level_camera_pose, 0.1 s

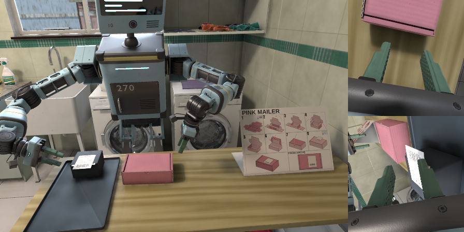R -485 526 767, 89 44 7, -44 90 -7, 34. L 19 524 845, -35 94 3, -1 -4 100, 44. Base. Camera 1440, -1 40 91, 100 2 0
R379631442589544507456590493034 L505631461465594503499496600044 B500500500

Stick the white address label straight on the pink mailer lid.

R379637442590542507458591496034 L505631461466594503498497600044
